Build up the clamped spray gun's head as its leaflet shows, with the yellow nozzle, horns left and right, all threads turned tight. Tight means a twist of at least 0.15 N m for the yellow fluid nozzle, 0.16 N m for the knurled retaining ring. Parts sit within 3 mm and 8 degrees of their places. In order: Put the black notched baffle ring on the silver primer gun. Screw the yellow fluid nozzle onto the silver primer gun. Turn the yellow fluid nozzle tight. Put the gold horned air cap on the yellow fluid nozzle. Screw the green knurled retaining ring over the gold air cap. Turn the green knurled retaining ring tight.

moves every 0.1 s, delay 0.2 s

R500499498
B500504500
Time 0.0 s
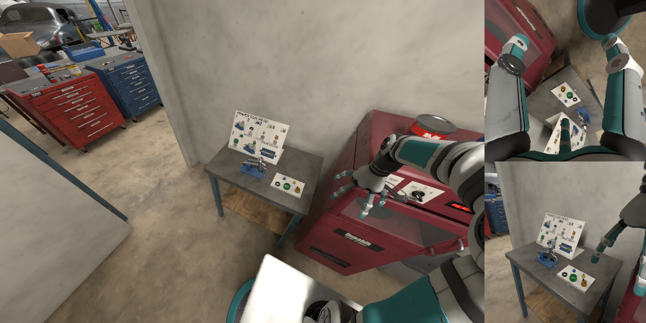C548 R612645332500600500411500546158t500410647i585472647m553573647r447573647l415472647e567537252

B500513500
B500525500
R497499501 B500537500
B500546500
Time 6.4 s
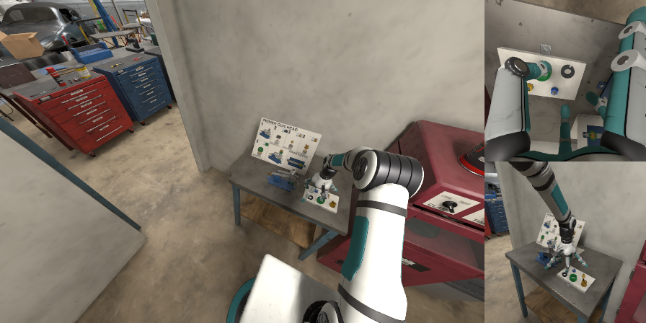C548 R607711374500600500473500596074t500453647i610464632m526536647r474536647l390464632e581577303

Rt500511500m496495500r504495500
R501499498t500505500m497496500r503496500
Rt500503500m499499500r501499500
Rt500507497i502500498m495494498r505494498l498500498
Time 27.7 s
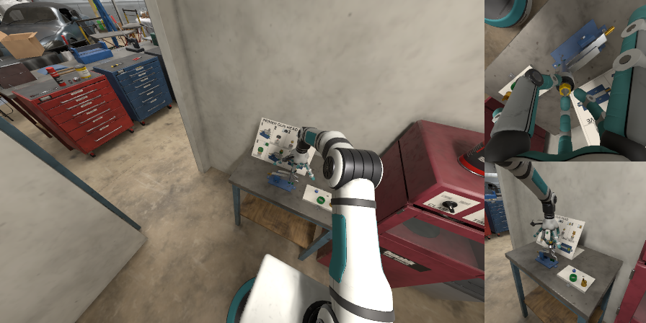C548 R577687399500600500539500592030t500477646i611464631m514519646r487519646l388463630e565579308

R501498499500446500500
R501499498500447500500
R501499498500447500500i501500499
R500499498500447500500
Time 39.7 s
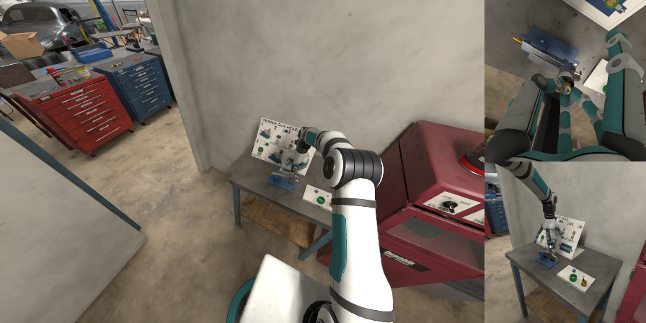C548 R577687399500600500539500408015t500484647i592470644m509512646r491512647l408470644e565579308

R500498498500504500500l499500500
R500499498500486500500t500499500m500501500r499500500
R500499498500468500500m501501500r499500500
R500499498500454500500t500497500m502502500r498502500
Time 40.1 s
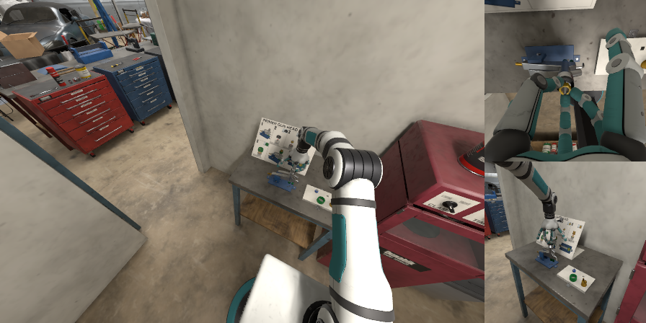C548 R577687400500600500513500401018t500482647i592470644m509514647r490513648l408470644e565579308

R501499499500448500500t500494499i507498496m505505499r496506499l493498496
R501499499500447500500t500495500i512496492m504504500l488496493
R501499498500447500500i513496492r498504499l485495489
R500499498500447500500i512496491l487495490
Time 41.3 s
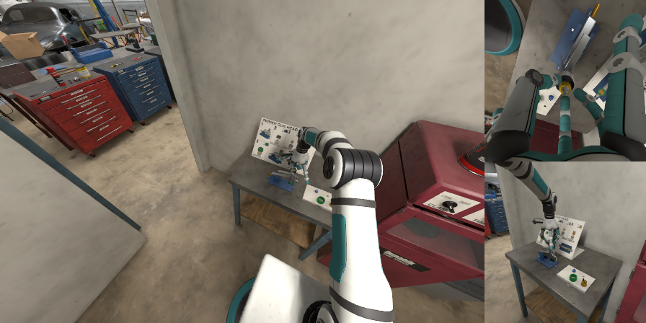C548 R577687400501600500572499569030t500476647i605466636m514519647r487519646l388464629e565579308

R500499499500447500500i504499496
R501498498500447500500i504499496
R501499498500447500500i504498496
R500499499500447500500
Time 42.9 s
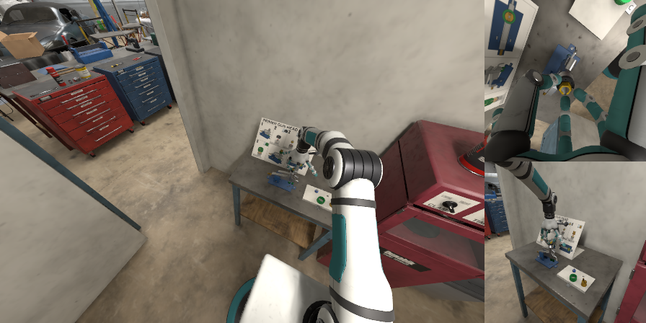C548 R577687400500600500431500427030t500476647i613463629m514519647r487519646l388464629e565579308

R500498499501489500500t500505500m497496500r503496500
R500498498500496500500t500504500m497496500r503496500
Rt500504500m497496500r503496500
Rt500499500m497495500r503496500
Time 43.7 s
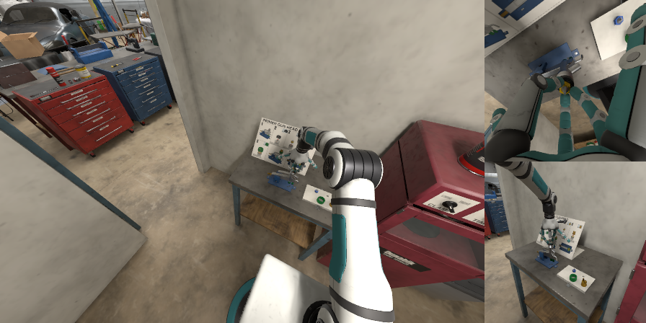C548 R577687400500600500466500406017t500483647i613463629m509512648r490513648l388464629e565579308

R500499499501546500500t500506498i494502505m496496497r503494497l506502505
R500498499500552500500t500505498i494502505l506502505
R501498499500553500500t500506497i494502505m495495497r504493497l506502505
R501499499500553500500t500507496i494502504m494494496r504492496l506502504
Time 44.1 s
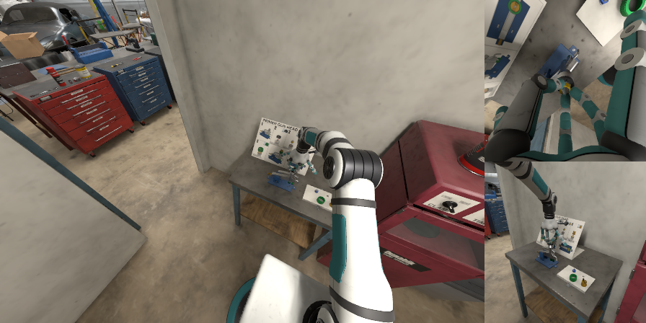C548 R577687400500600500428500430015t500485646i607465634m509512647r491514647l393465633e565579308

R501499498501553500500i494502504l506502504
R501499498501554500500t500507496i494502504r504492495l506502504
R501498499500554500500i493502504l507502504
R501498499500553501500l507502504
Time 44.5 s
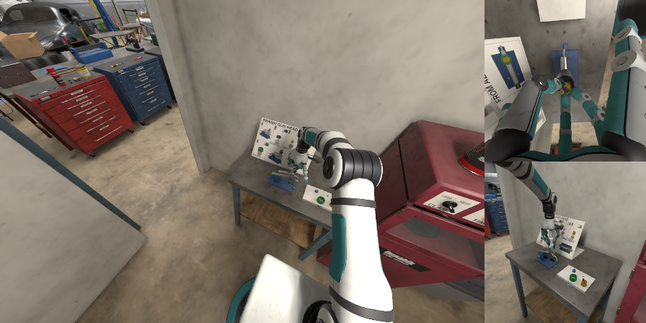C548 R577687399500600501401500513015t500485646i599468640m509512647r491514647l400468639e565579308

R501499499500553500500l507502504
R501498498500553500500i496501502l506502503
R501498498500553500500
R501498498500553500500
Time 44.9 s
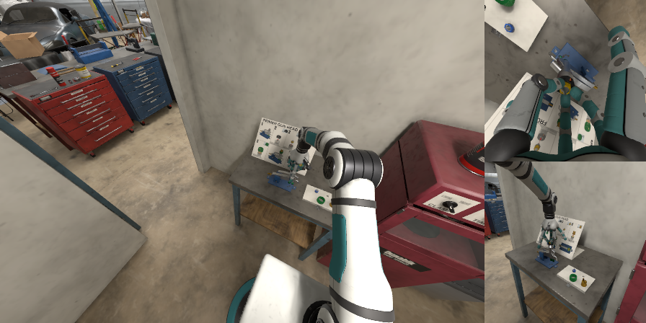C548 R577687400500600500432500574015t500485646i594469643m510512647r491514647l407470643e565579308

R501498498500553500500i497501501m493494495
R501498498501553500500
R501498498501554500500
R501498498500554500500
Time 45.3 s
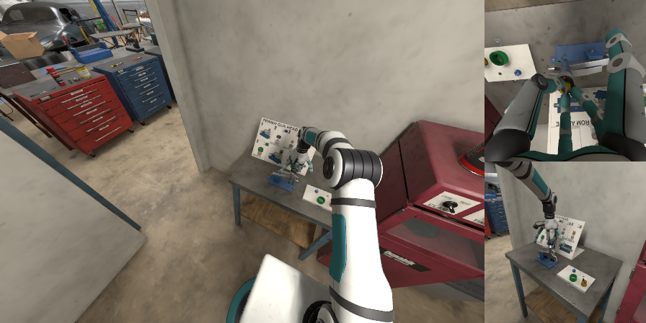C548 R577687399500600500505500600015t500485646i591470645m510512647r491514647l411471645e565579308

R501498498500553500500
R501498498500553500500
R501498498500553500500
R501498498501553500500
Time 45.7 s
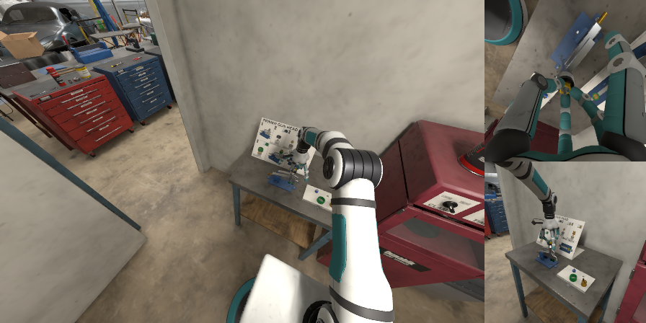C548 R577687399500600500575500566015t500485646i589471645m509512647r491513646l411471645e565579308

R500498498501553500500
R500498498500553500500
R500498498500553500500
R500498498500554500500
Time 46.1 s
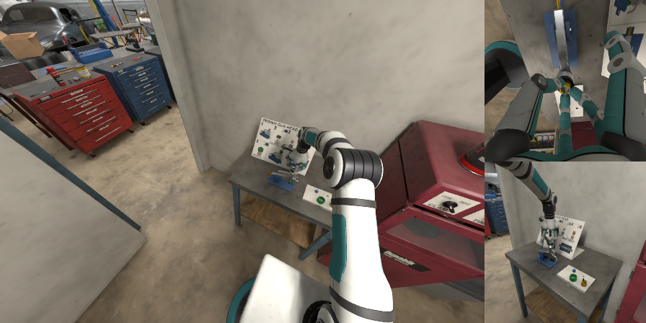C548 R577687399500600500600500492015t500485646i589471645m509512646r491513646l411471645e565579308

R500498498501554500500
R500498498501553500500
R500498498500550500500t500506497m495496497r503495497
R500498499500539500500t500502499m498499499r501498499
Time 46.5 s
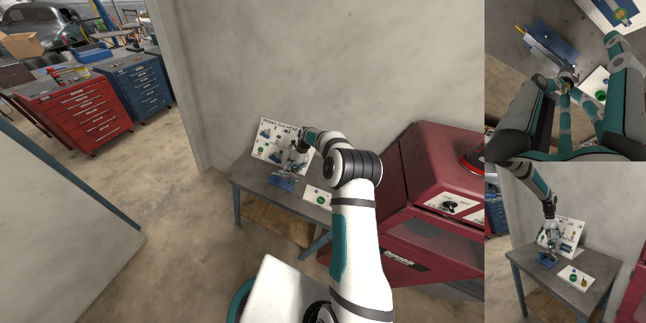C548 R577687399500600500564500423015t500485646i589471645m509512646r490513646l411471645e565579308

R500498499500524500500t500499500m500501500r500501500
R500498498500504500500
R501498498500487500500t500499500m500500499r499500500
R501498498500469500500t500499500m500501500r499500500
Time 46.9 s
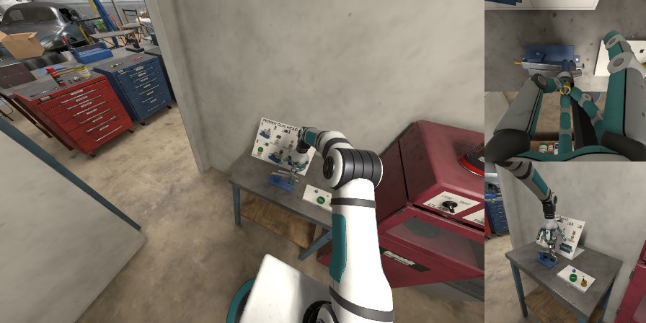C548 R577687400500600500512500401017t500484646i589471645m510513647r490514647l411471645e565579308

R500499499500455500500t500497500m502502500r498502500
R500499499500449500500t500494499i508498496m504505500r497504499l492497496
R500499498500448500500t500494500i513496492r497504500l487496493
R501499498500449500500t500497500i513496492r498503500l487496492
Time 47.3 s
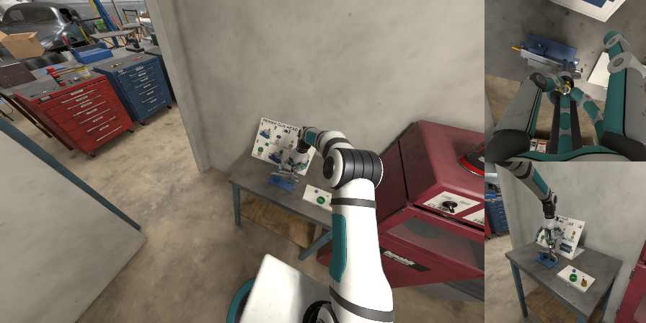C548 R577687400500600500550500414020t500482647i589471645m510514647r489515647l411471645e565579308

R501499498500449500500i513496491l487496491
R501499499500448500500i509497494l489496491
R501499499500448500500i507498495
R500499498500449500500i505498496l494498495
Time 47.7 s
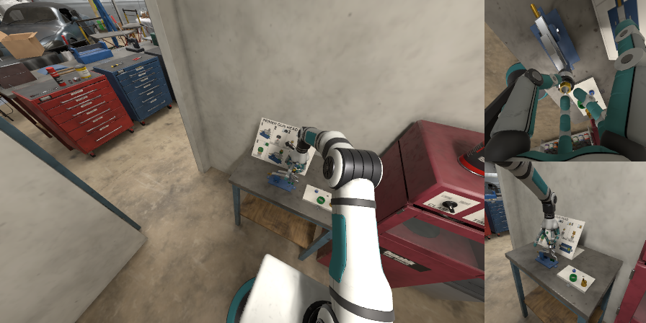C548 R577687399501600500596499473030t500477646i602467637m514518646r487518647l398467637e565579308

R500499498500449500500i505498496
R500498499500449500500
R501498499500449500500i503499498l499500499
R501499498500449500500
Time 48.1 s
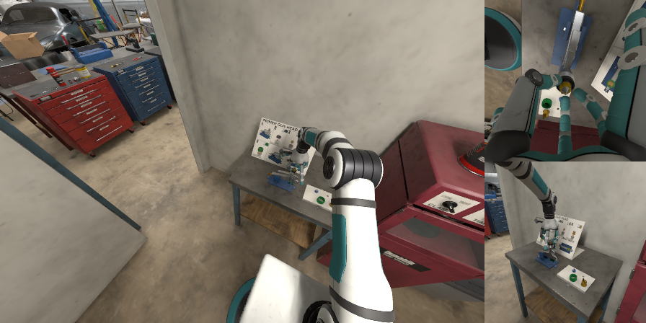C548 R577687399500600500588499548030t500477646i610464631m514518646r486519647l388464630e565579308

R500499498500448500500
R500498498500448500500
R500498499500449500500i501500499
R501499499500449500500
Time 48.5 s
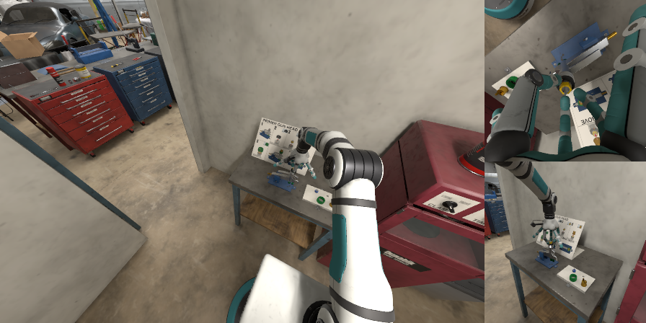C548 R577687399500600501529499596030t500477646i612463630m514518646r486519647l388464629e565579308

R501499499500449500500
R500499498500449500500
R500499498500448499500i502499498
R500499498500448499500
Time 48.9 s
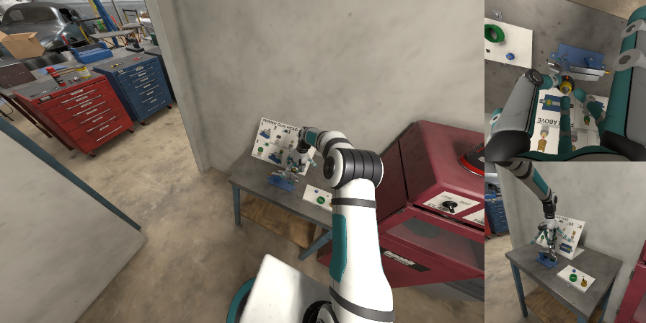C548 R577687400500600500446500584030t500477646i611464631m514518646r486519647l388464629e565579308

R500499498500451500500t500501500m499499500r501499500
R501499499500463500500t500505500i501500499m497497500r503496500
R501499499500476500500
R500499498500488500500t500505500m497496500r503496500
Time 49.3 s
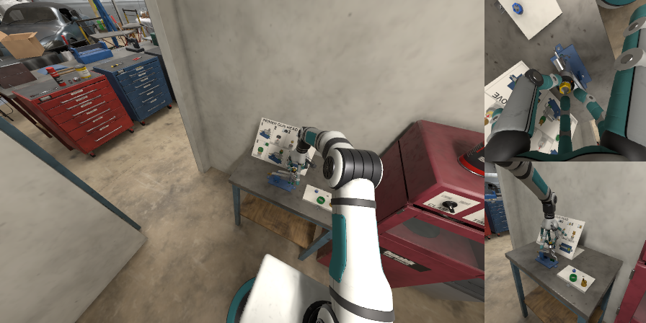C548 R577687399500600500406500533030t500477646i613463629m514518646r486519647l388464629e565579308

Rt500505500m497496500r503496500
Rt500505500m497496500r503496500
Rt500501500m497496500r503495500
R501499499500501500500t500499500m497496500r500499500
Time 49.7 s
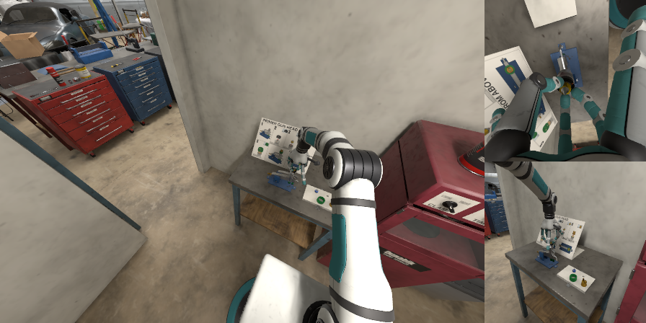C548 R577687399500600500401500511019t500483647i611464631m510514647r490514647l388464629e565579308

R501500499500508500500t500504497m498498498r502496497l500500501
R501500498500518500500t500509496i499500501m497496497r504495496l502501502
R501499498501533500500t500511495i495501504m495495495r505492495l506502505
R501499499501546500500i493502506l506502505
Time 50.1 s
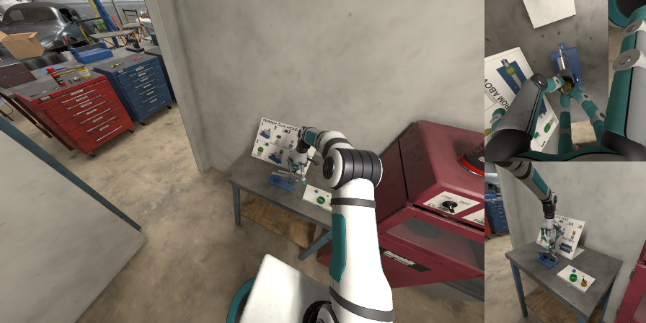C548 R577687400500600500401500516016t500483647i611464631m509512648r490513648l387463629e565579308

R500499499500552500500i493502506m495494496l506502505
R500499499500553500500t500508496i494502505l506502505
R501499499500554500500i495502504l506502505
R501498498500554500500m494495496l506502504
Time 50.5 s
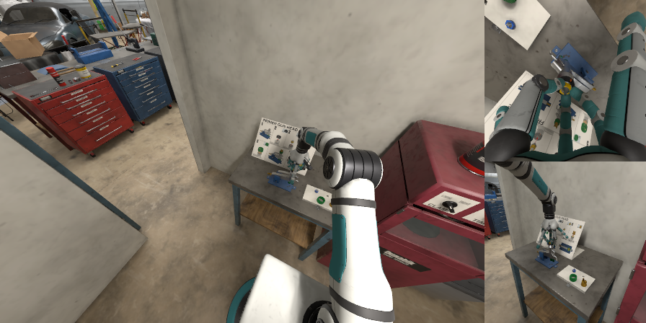C548 R577687400500600500429500570015t500485646i605465636m509512646r492514647l393465634e565579308

R501499498501553500500i498501502r503491495l506502504
R501499498501553500500l507502504
R501498498500554501500l507502504
R501499499500554501500i499500500l507502504
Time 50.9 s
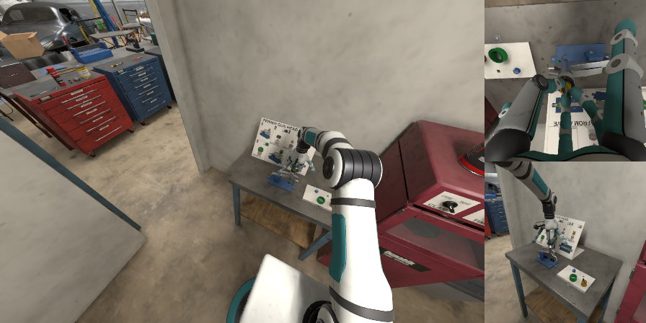C548 R577687399501600500500500600015t500485647i601467640m510512646r492514647l400468639e565579308

R501499498500554500500i499500501l507502503
R501498498500551500500i498501501r503491496l505502503
R501498498500539500500i496501502
R501498498501525500500i498501501
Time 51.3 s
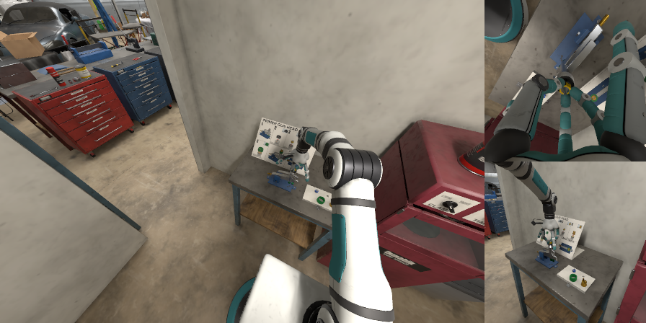C548 R577687400500600500573500569014t500485647i599468640m509512646r491513647l408470644e565579308

R501499498501512500500i497501502m493496496
Ri496501502
hold
Ri498501501r501491495
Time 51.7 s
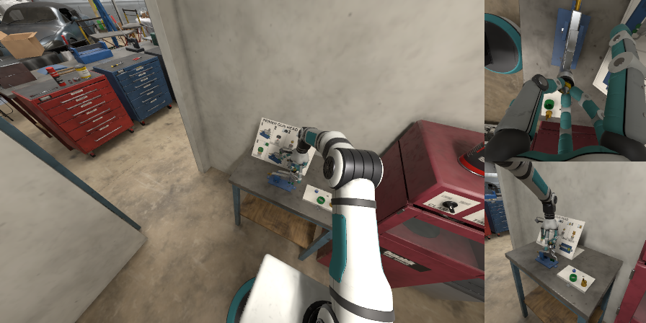C548 R577687400500600500594500533014t500485647i596469642m510511646r492513647l411471645e565579308

R500498498500501500500t500511494i499500500m491495495r503489494l499499499
R500498498500508500500t501519488m487489490r507483489l497499498
R501499498500516500500t501524483m484485486r510479486l498499499
R501498498500519500500t501524483i499501500l499500500
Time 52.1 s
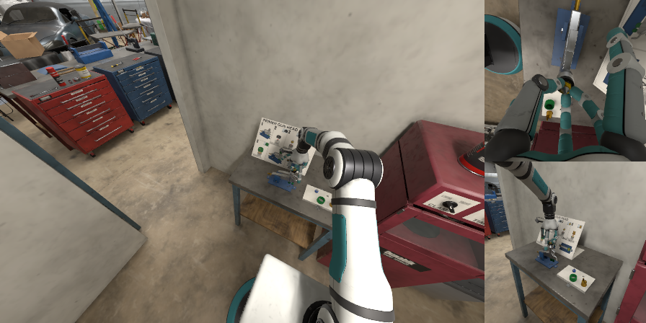C548 R577687399500600500594500533014t500485647i592470644m510511646r492513647l411471645e565579308

R501498498500519500500i498501501r510479486l501500501
R501498498500519500500t501523484r509478486
R501498498500520500500t501523484
R501498498500520500500
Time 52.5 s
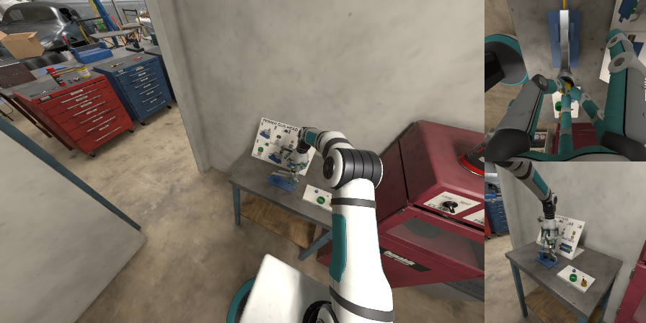C548 R577688399500600500600500509013t500486646i591471644m509511646r493513646l409470644e565579308

R501498498500520500500
R501498498500519500500t501523484i499500500m482487487r507477486
R501498498501519500500
R501498499501520500500
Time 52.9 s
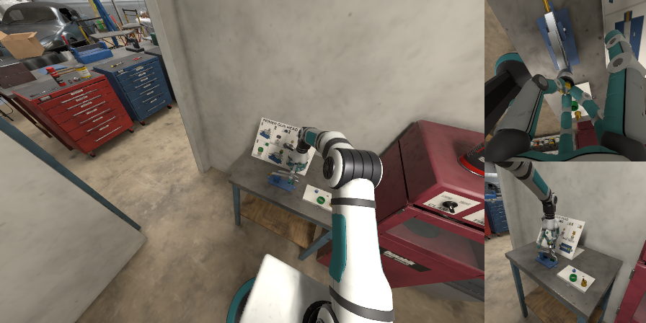C548 R577688399500600500598500480013t500486646i590471645m511510646r494514646l410471645e565579308

R501498499500520500500
R501498499500520500500t501523484m479489486r505476485
R501499499500520500500t501523484
R501499499500519500500t502523484
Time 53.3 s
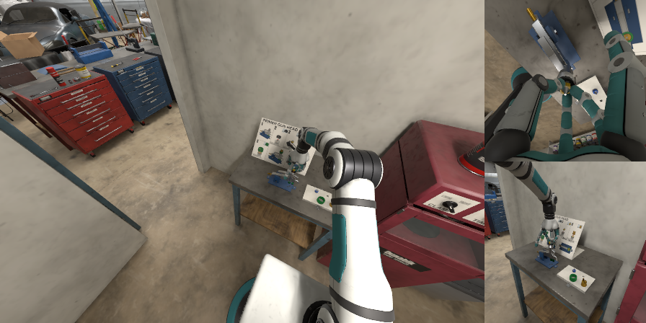C548 R577688399500600500588500453013t500486646i589471645m512509646r494514646l410471645e566579308

R501498498500519500500t502523484m478490486r505475485
R501499498500520500500t502523484m477491486
R501499498501519499500t502523485m475491486r507478486
R501498498501512499500t502523485m474492486r508479486
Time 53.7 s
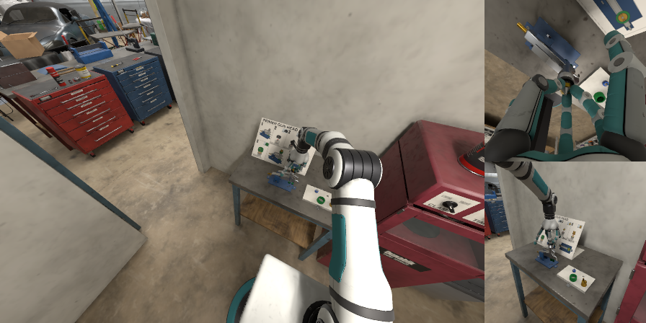C548 R577688399500600500572500430013t500486646i589471645m513508646r492512646l410471645e566580308

R502498498500505500500t502523485
Rt502522485m473492485
R502499498t503522485m472493485
R501499498500500500500t503522484r509478485
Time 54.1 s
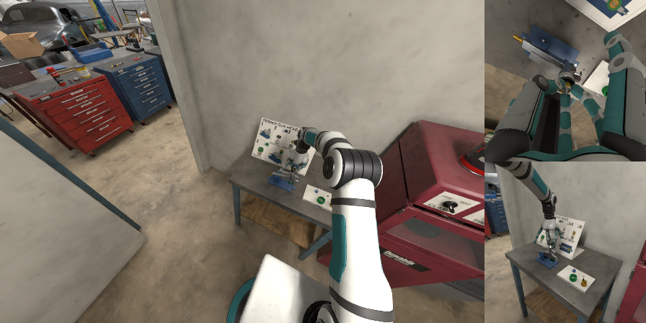C548 R577688399500600500559500419013t500487646i589471645m514508646r492512646l410471645e565579308

Rt503522484m471493484
Rt503522485
Rt503522485m470493484
R500499498500500500500t503522485m470494484
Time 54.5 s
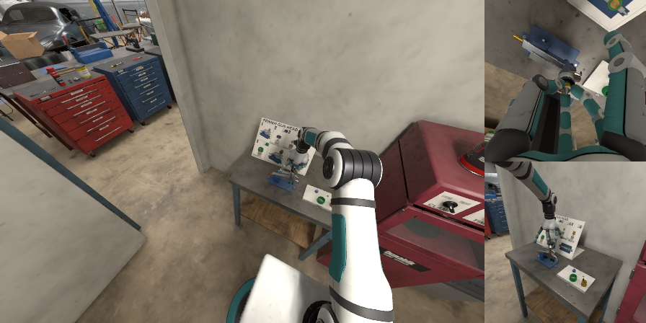C548 R577688400500600500560500420013t500487646i589471645m514508646r492512646l410471645e565579308

Rt503521485m469494483
Rt504521485r510478484
Rt504521486m468494483
Rt503520486m469493483r511480485
R501499498500502500500t502510495m486494493r505489494
R502498498500503500500t500499500m500499500r500499500
Rm500501500r499500500
